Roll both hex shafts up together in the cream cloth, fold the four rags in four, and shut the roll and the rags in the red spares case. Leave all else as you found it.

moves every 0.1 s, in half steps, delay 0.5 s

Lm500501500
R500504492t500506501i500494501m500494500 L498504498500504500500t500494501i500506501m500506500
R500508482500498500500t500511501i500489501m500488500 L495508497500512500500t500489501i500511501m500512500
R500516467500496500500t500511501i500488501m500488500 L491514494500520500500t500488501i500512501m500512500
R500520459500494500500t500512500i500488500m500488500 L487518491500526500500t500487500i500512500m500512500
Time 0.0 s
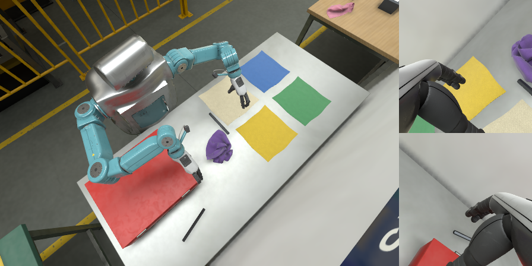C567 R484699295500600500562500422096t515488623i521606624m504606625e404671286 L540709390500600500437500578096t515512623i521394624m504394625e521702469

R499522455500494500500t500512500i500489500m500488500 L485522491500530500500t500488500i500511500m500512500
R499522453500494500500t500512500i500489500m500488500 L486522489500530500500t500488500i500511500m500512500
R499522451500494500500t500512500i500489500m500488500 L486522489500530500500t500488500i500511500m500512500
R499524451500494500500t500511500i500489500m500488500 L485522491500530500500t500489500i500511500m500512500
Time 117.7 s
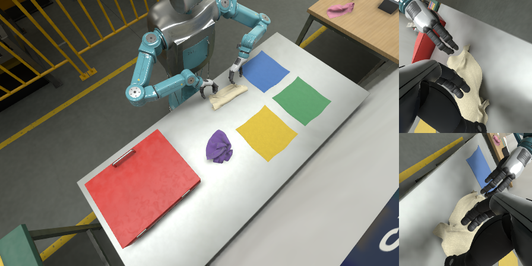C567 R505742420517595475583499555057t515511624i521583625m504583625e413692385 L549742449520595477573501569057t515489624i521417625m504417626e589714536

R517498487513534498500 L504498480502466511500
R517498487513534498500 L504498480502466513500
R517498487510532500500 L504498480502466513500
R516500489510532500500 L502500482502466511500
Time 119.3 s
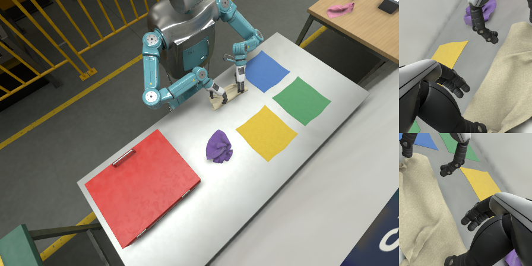C567 R518743412502600496591497458058t515510624i521583625m504583625e432701386 L550743435503600497480503598058t515490624i521417625m504417626e579727516

R500530500 L500532500
R500528500 L500528500e500504512
R500522500 L500520500500500500500
R500512500 L500512500
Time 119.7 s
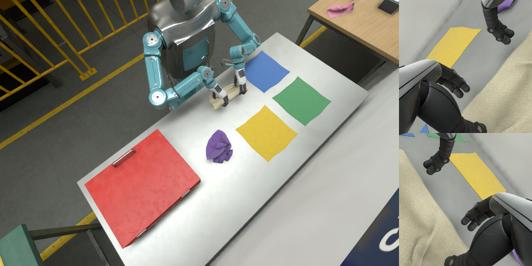C567 R521746410499600501578501438058t515510624i521583625m504583625e439705388 L550746432499600500457499590058t515490624i521417625m504417626e574730511

hold
hold
hold
R500504500t500506500i500495500m500495500 L500502500t500494500i500505500m500505500
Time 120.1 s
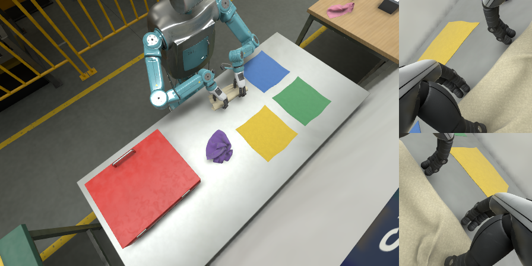C567 R521751410499600501578501438058t515510624i521583625m504583625e438707388 L550751432499600500457499590058t515490624i521417625m504417626e574731513

L500504500
Rt500506500i500495500m500495500 Li500505500m500505500
Rt500504500i500495500m500495500 Lt500496500i500505500m500505500
Rt500504500i500495500m500495500 Lt500496500i500505500m500505500
Ri500495500m500495500 Lt500496500i500505500m500505500
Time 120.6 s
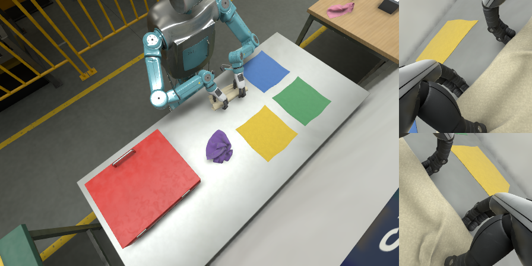C567 R521753410499600500578501438058t515510624i521583625m504583625e438708389 L550753432499600500457499590058t515490624i521417625m504417626e574731513

Rt500503500i500495500m500495500 Lt500496500i500505500m500505500
Rt500504500i500494500m500495500 Lt500496500i500505500m500505500
Ri500494500m500495500 Lt500496500i500506500m500505500
Rt500504500i500494500m500495500 Lt500495500i500506500m500505500
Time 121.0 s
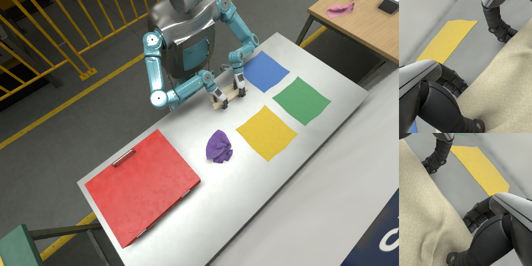C567 R521753410500600500578500438045t515517624i521578626m504577625e438708389 L550753432500600500457500590045t515483624i521424625m504422625e574731513

Rt500504500i500494500m500495500 Lt500495500i500506500m500505500
Rt500504500i500493500m500495500 Lt500494500i500508500m500505500
Rt500505500i500492499m500494500 Lt500498500i500509499m500505500
R498506502t500501500i500491499m500494500 Li500510499m500506500
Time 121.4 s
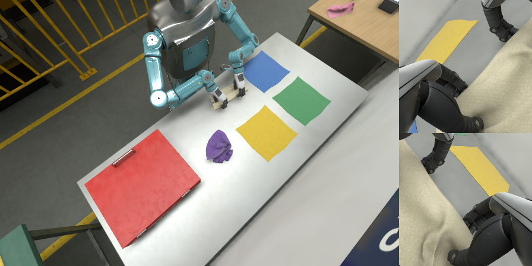C567 R521753410500600500578500438036t515521624i521574626m504570625e438708389 L550753432499600500457500590036t515480625i521429626m504429625e574731513

Ri500491499m500493499 Li500506498m500506499
Ri500497499m500493499 Lt500496499m500507499
Rm500493499 Lm500507499
Ri499497499m500498499 Lt500492499i499505499m500502499
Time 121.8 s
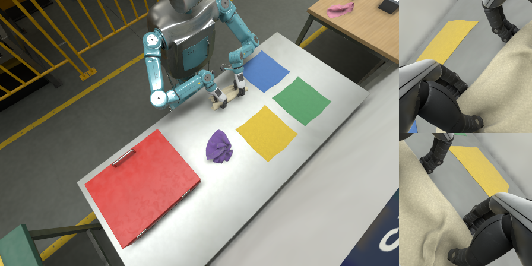C567 R521752410500600500578500438032t515521625i521571626m504566626e438708389 L550753432499600500457500590032t515479625i521431627m504434626e574731513

Rt500512498i499492498m501496498 Lt500484497i499509498m500504498
Rt501519496i499488497m501494497 Lt501477495i499513497m501506497
Rt501524495i499485496m501492497 Lt501475494i500514496m501507497
hold
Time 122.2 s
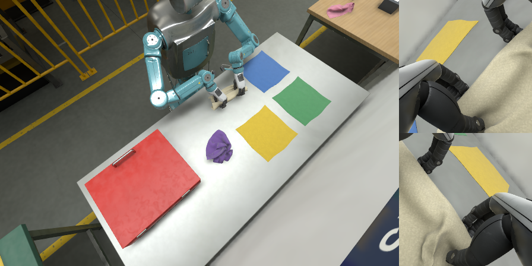C567 R521753410500600500578500438032t516518625i522567626m504562626e438708389 L550753432499600500457500590031t515482625i522434626m504438626e574731513

hold
Rm500492497 Lm500507497
hold
R500502500 L500500500
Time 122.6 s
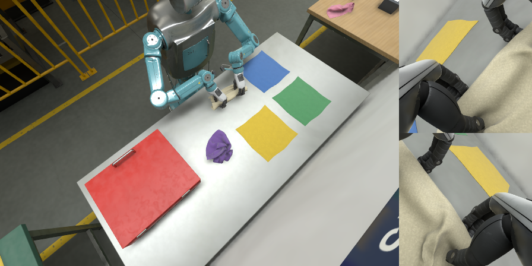C567 R521753410500600500578500438030t516519625i521566626m504562626e438708389 L550753432499600500457500590030t516481625i521435626m504438626e574731513

R498500500i500485496 L500498500
R498496500 L500494500
R500492500 L500490500
R500486500t500523494m501492497 L500486500
R500484500e503484495 L500484500
R500484500 L498482500
R500482500 L498482500
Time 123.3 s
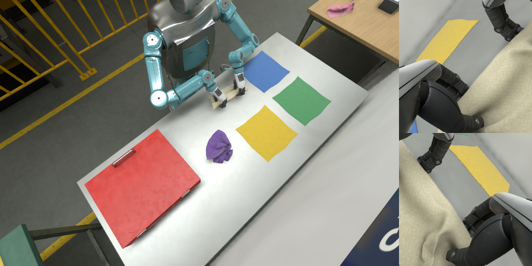C567 R521753410499600501578501438028t517520625i520565626m504561626e438708389 L550753432499600500457500590027t516479625i522436626m504438626e574731513

R500480500 L500480500
R500484500 L500482500
R500490500
L500496500
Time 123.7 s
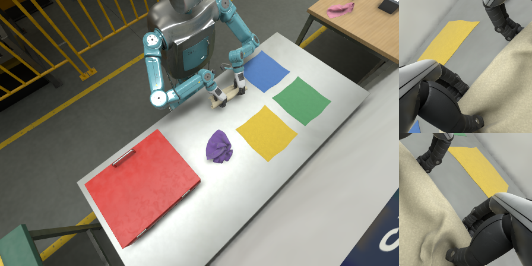C567 R521751410499600501578501438028t518520625i521565626m504561626e438706388 L550751432499600500457499590027t516479625i522436626m504438626e574731513

hold
hold
hold
hold
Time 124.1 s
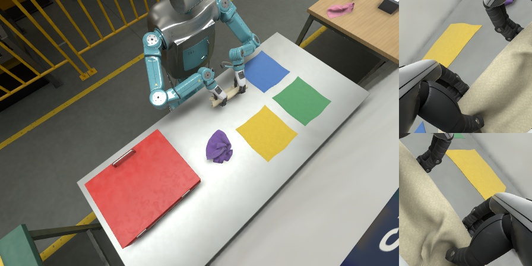C567 R521747410499600501578501438028t518520625i521565626m505561626e439704387 L550747432499600500457499590027t516479625i522435626m504438626e575729511

hold
hold
hold
hold
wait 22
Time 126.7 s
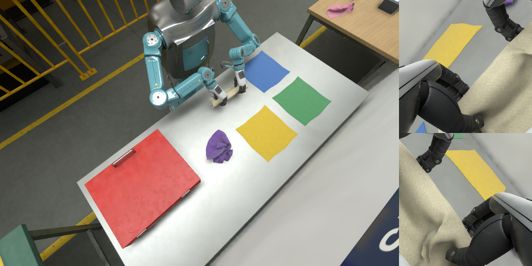C567 R521747410499600501578501438028t518520625i521565626m505561626e439704387 L550747432499600500457499590027t516479625i522435626m504438626e575729511

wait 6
R502492500496500497500 L500490500496502497500
R502484498493500495500 L500484498493502495500
R503478496488498489500 L503478496488500489500
R505476495482498486500 L503476495482500486500
R505474493479500484500 L505474493479500484500
R508472491479500484500 L506474491479500484500
R508474489479500482500 L506474489479502484500
R508476489477500481500 L508476489477502481500
R508480491477498483500i500485495 L508478489477500481500
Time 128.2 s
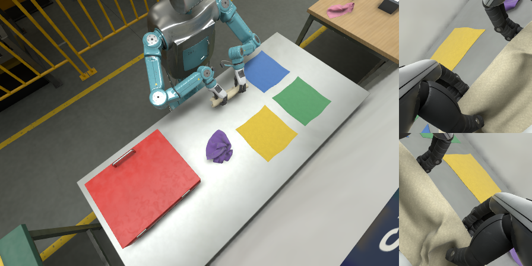C567 R522744409503600496578495438028t518520625i521565626m505561626e438704387 L551744431504600495457506590027t516479625i522435626m504438626e575729511

R510482490477498483500e500500500 L508480489477500483500e506498513
R508484489477500481500e498502502 L508484489479500484500e505498515
R508486491479500482500e497506504 L508488491479502482500e501502516
R505492493481500484500e497510504 L505492493481500484500e499506516
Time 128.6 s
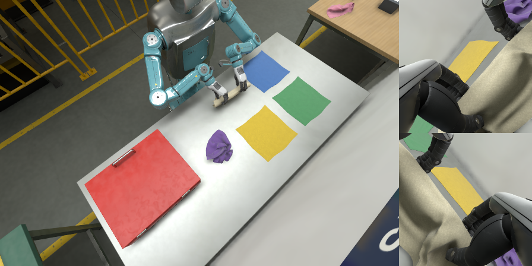C567 R523739407516597480576476440028t518520625i521565626m505561626e438704387 L553739429515597480459525588027t516479625i522436626m504438626e576729513

R505496495484498489500 L503496495484500487500
R503498496491498494500
hold
Rm500492497
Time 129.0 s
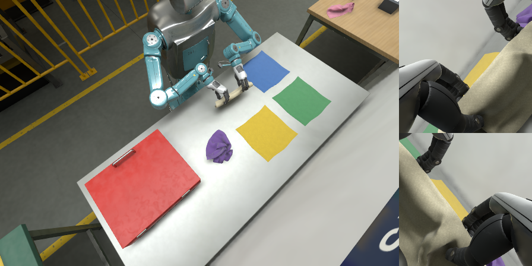C567 R526735404528589465572456446028t518520625i521565626m505561626e437705387 L555735426528589465463544582027t516479625i522436626m504438626e577729516

L500498500
hold
hold
hold
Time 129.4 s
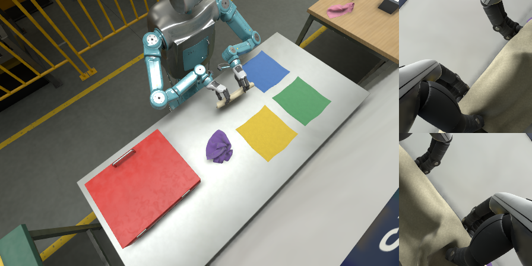C567 R527734402535582456568445452027t518520625i521564626m505560626e437706388 L556734424536582455468556577027t517479625i522436626m504438626e576730519

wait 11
R499506504495500497500 L498504502495500495500
R497512505489500492500 L497510505491500492500
R492514511489500492500 L492514511491502492500
R489512516491500494500 L487512514491502494500
R486510520 L484512519
R483510523 L481512523
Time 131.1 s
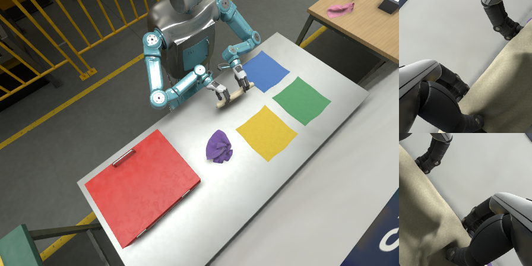C567 R527734402536582455568444452027t518520625i521564626m504560626e437706388 L557734424536582455468556576027t517479625i522436626m504438626e576730519

R481510523504498503500 L481512523504500501500
R481512523507498505500e500504502 L481512523507500504500
R484514521511500508500e502502500 L482514521511500508500
R486514522512500511500e504502503 L484516519514500511500
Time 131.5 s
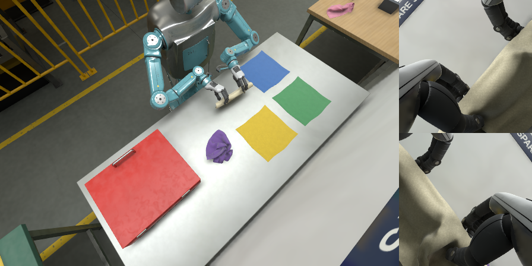C567 R526737404539577449564438455027t518520625i521564626m504560626e436710390 L555736426540577450471563572027t517479625i522436626m504438626e575733523

R486516518516500513500e500502502 L486516518518500514500
R489518516516500513500 L489518514518502514500
R494512509511500508500 L493512507511502508500
L497502504
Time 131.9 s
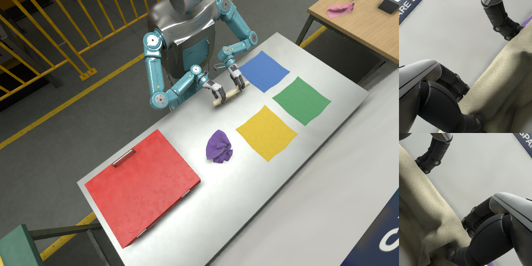C567 R522739409538579452566441454027t518520625i521564626m504560626e435713390 L551739431538579452470560574027t517479625i522436626m504438626e573735525

L498498502502500500500
hold
hold
hold
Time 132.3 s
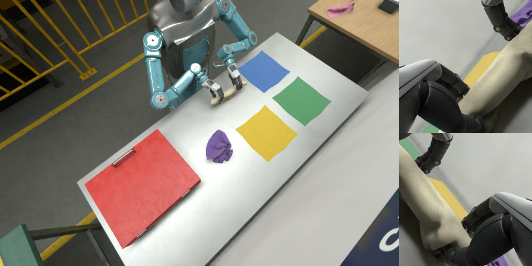C567 R519743413530587461570452448027t518520625i521564626m504560626e436713391 L548743435530587461465548580027t517479625i522436626m504438626e572736525

hold
hold
hold
hold
hold
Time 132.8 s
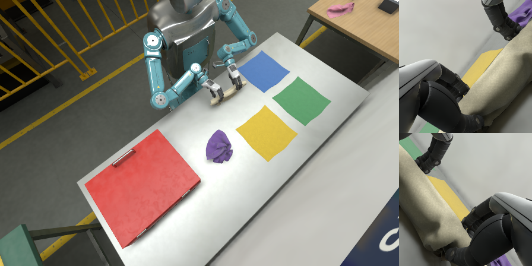C567 R519744413530587462571453447027t518520625i521564626m504560626e436714391 L548744435530588462464547581027t517479625i522436626m504438626e572736525

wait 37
R497506505511498508500 L495506503509500506500
R492514509519498516500 L493514507518500514500e503494486
R492518509521500516500 L492516509523500517500
R495518507521500516500 L495516507523502519500
R497516505523500519500 L497518504523502519500
R500514502523500519500e505486493 L500514500523500517500
R502512498523500519500e505484493 L502512498523500517500
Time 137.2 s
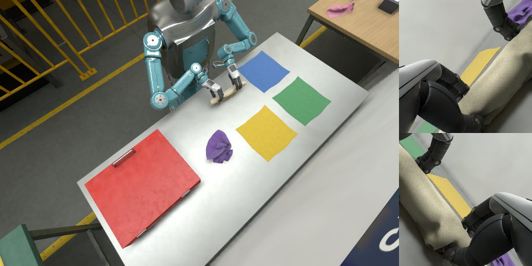C567 R518745413527590466573458445027t518520625i521564626m504560626e436713391 L547745435527590466463543582027t517479625i522436626m504438626e572736524

R503510496521500516500e504486493 L503510496521500516500
R503508496521498516500 L503508496521500516500
R503504496520498514500 L501504496517500516500
R503500496 L500500498510502510500
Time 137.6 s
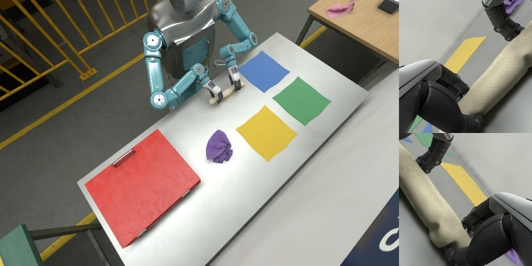C567 R517749415514597481576477440027t519520625i521564626m504560626e435713391 L546749437515597481459523588027t517479625i522436626m504438626e572735522

R500500500504500503500 L500500500
hold
hold
hold
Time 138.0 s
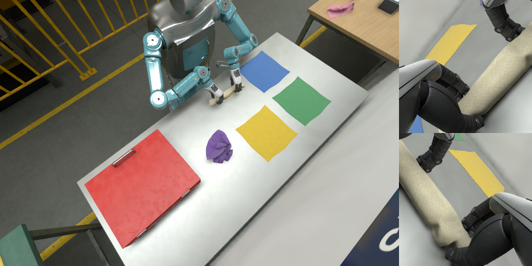C567 R517751415502600497578496438027t519521625i521564626m504560626e436710389 L546751437503600497457504590027t517479625i522436626m504438626e572734517

L500500500500500500500
Rt498519496i499490497m500496498 Lt500482496i499509497m500504498
Rt497507498i500502499m500507499 Lt499494499i499498499m500493500
Rt496496500i500513500m500516500 Lt498505500i499487500m500486500
Rt497492500i500514500m500514500 Lt498509500i500485500m500485500
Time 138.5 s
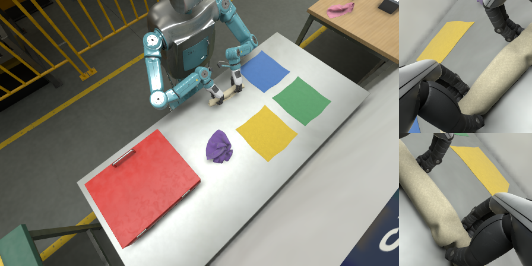C567 R517752415500600500578500438027t519520625i521564626m504560626e437709389 L546752437500600500457500590027t517479625i522436626m504438626e572733516

R500500500t498489500i500513500m500514500 Lt499511500i500487500m500488500
Rt499494500i500505500m500507500 Lt500506500i500495500
Rt500498500 Lt500502500
Rm500501500
Lt500499500
hold
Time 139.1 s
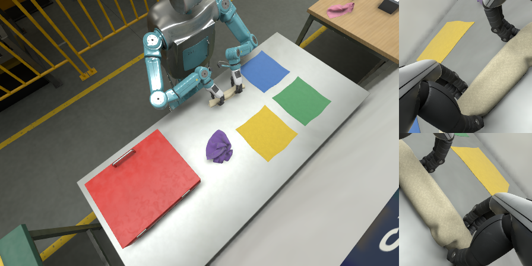C567 R517751415500600500578500438041t516518625i521575626m504573626e437709389 L546752437500600500457500590042t515482625i521425626m504426626e572733516

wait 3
R500494500 L500494500
R500488500 L500488500
R500478500 L500478500
R500470500 L500470500
R500462500 L500462500
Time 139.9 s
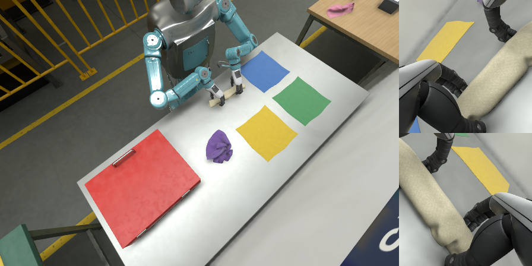C567 R517752415500600500578500438053t515513625i521581626m504581626e437709389 L546752437500600500457500590052t515487625i521420626m504420625e572733516

R500460500 L500460500
R500460500 L500460500
R502464500 L500464500
R500478500 L500476500
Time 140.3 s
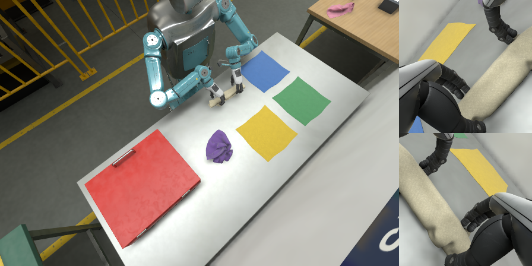C567 R517748415500600500578500438053t515513625i521581626m504581626e437708389 L546748437500600500457500590052t515487625i521420626m504420625e573733514

R500492500
hold
hold
B504501500
